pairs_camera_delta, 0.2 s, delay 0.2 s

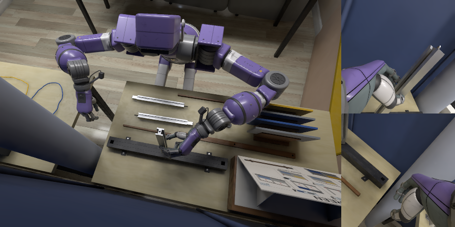R -349 -1 891, 4 42 91, -6 91 -41, 24, tips 15 27 124, 23 66 125, 6 67 125, -10 40 66. L -24 115 739, -90 2 44, 18 -89 41, 19, tips 15 -31 123, 24 -65 125, 6 -65 125, -10 -38 58. Base. Camera 1657, -4 -42 -91

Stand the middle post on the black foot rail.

R: position x=+0 y=+0 z=+0 grip=+1 thumb thumb_x=+0 thumb_y=+0 thumb_z=+0 index index_x=+0 index_y=+1 index_z=+0 middle middle_x=+0 middle_y=+0 middle_z=+0 ring ring_x=+0 ring_y=+0 ring_z=-1 | L: position x=+1 y=+10 z=+24 rotation rx=+0.1 ry=-0.3 rz=-0.3 grip=-15 thumb thumb_x=+2 thumb_y=-17 thumb_z=-6 index index_x=-1 index_y=+7 index_z=-2 middle middle_x=-1 middle_y=+10 middle_z=-4 ring ring_x=+0 ring_y=+0 ring_z=+0 | base forward=+0 left=+0 turn_left=+0.0
